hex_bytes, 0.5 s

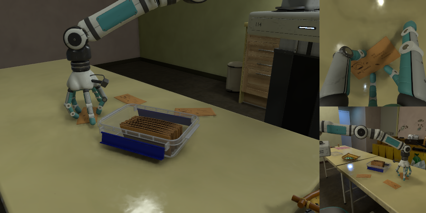R -264 342 801, 0 100 0, -99 0 -11, 62, tips 0 -37 146, 102 -33 139, 23 32 146, -23 33 146, -101 -33 138. Camera 357, -1 38 92, 100 3 0

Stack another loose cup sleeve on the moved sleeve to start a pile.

7F77EC6EC8097FF7BEB4A8008008007D680D81C80080080080080080085C81A837
